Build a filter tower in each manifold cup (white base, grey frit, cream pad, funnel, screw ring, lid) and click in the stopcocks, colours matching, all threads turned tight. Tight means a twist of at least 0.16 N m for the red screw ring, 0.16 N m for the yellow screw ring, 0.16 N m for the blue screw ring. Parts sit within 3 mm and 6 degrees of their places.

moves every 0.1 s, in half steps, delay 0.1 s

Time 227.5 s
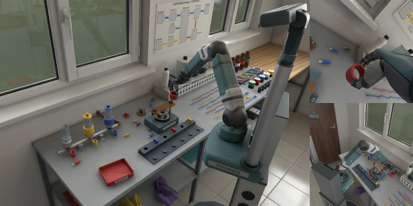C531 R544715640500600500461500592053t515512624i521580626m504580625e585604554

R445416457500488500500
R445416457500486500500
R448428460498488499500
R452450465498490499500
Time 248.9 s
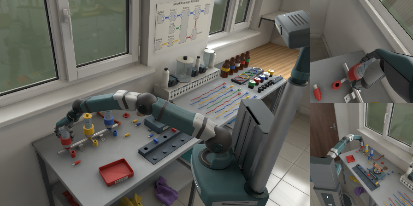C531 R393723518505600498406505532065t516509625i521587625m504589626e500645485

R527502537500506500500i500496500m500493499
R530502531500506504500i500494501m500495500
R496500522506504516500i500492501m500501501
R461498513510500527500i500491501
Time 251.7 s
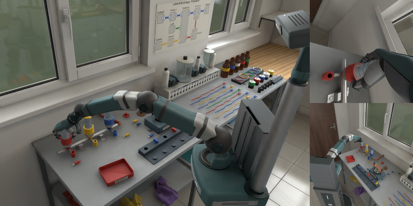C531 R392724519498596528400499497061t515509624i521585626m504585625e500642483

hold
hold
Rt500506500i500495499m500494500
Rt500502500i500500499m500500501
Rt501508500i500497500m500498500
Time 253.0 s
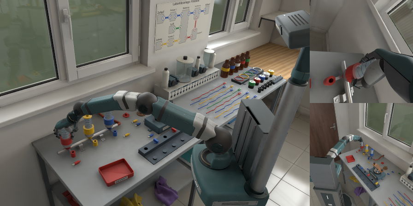C531 R392724519502599513401500515052t515514624i522581625m504582625e500644484

R500500504482526505500
R502500505482526505500
R502500505481528507500
R502500505481528507500
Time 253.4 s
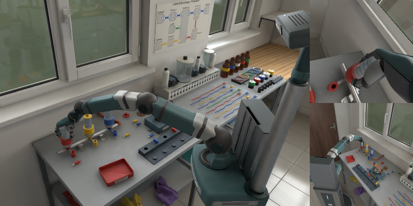C531 R392724519500600500406500534052t515514624i522581625m504581625e500645485

R503500503483526508500
R503500503482526509500
R503500503482528509500
R503500503482528511500
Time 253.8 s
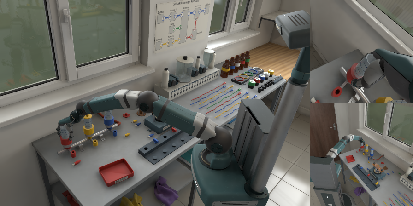C531 R392724519492599488414500551052t515514624i522581625m504581625e501643486

R505500504483526512500
R505500504485524513500
R504500502490516508500t502522496i498487498m500492499
hold
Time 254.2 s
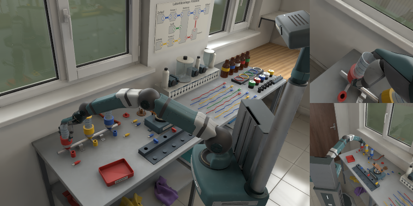C531 R392724519481596479425500566052t515514624i522581625m504581625e502640486

hold
Rt502516498i499490499m500494499
R501498503t500505500i500497500m500498500
Rt500499500i500501500m500501500
Rt500497500i500503500m500503500
R502498501t500496500i500505500m500505500
Rt500493500i499507500m500506500
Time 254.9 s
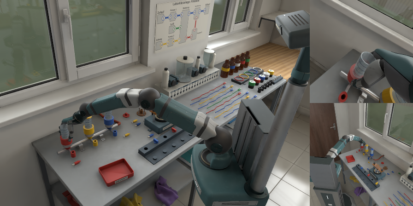C531 R392724520480596478425500567057t516511624i522583626m504583625e502639486

Rt500497500i499501500m500501500
R498500499504492495500t499500500
R497500497511482490500t500502500i500497500
R497500497517474488500
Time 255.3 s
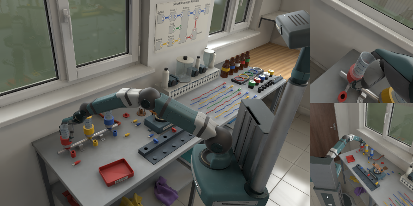C531 R392724520483596480423500564064t515507624i521586626m504586625e502640486

R497502497518472489500
R497502497518474489500
R497500497518474491500
R497498497518474491500
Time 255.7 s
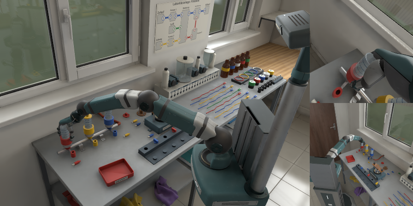C531 R392724519493599489413500550062t515508624i521585626m504586625e501643486

R498500495518474491500
R503498495511480490500
R510494493503490488500
R513492506498500490500
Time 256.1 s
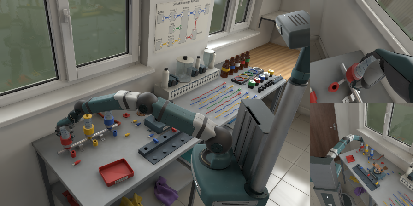C531 R392724519501600499406501534062t515508624i521585626m504586625e500645485

R514494522496504494500m501498500
R523498531499506497500i499496500
R532500530499506502500i499494500
R507500523503504512500i499492500
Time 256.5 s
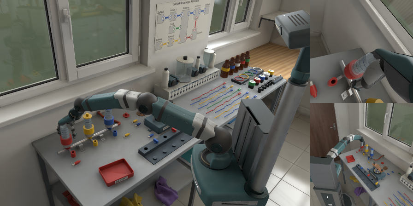C531 R395723522506600498406506534064t515508624i522590625m504585625e501645487

R468500516508502526500i499490500
R459500499510498527500i499492500
R481498478507496519500i500499500
R497498468503496508500i500503500
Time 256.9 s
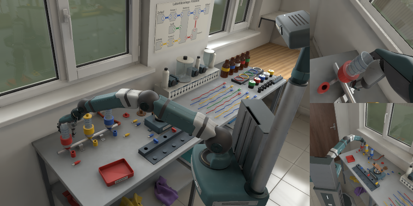C531 R391723525493600503407492535060t515508624i521582625m504585625e501643487

R494500464499496497500t503502500
R486504469497496492500
R479502473498496495500t503503500
R474502479498496495500t502504500
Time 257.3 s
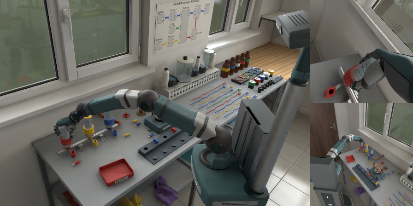C531 R390723518492600503406492532063t514506624i521584625m504585625e501642484

R469502481497496492500t502505500
R498504479496498489500t501506500
R541500473495498487500t501507500
R548494487495500487500t499502500
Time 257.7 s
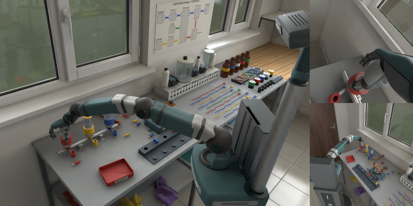C531 R387724514498600501405498530061t516508624i521584625m504585625e498649483

R521494512498502490500t499499500
R498504537499504497500t499498500
R498508547501506507500t499498500m498496499
R502506534507498508500m498496499
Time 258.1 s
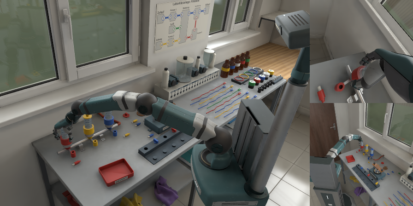C531 R392724516503600499405503531061t516510624i521584625m505587625e500645484

R500502513514484502500m499496500
R499502502517476497500m500499500
R501500498518474495500
R501500498520474496500m500501500
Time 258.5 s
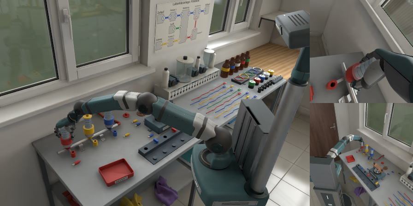C531 R392724519501600508403500523060t515509624i521584625m504584625e500645485

R502500496521474498500
R500502496521474498500
R502502496521474498500
R502500496513482500500
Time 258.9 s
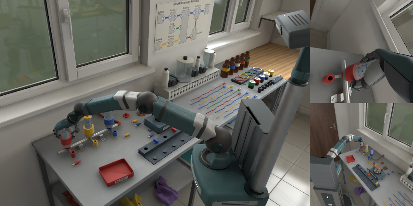C531 R392724519500598522400500504061t515509624i521585625m504584625e500643484

R501500498506492501500
hold
hold
Rt500503500i500497500m500498500
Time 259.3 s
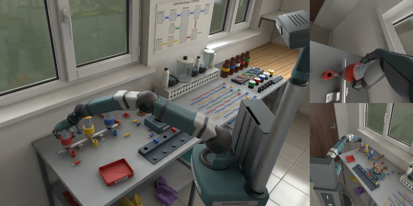C531 R392724519498596528400500495061t515509624i521585625m504584625e500642483

Rt500505500i500490500m500490500
Rt500505500i500495500m500495500
Rt500505500i500501500m500501500
Rt500506500i500497500m501499500
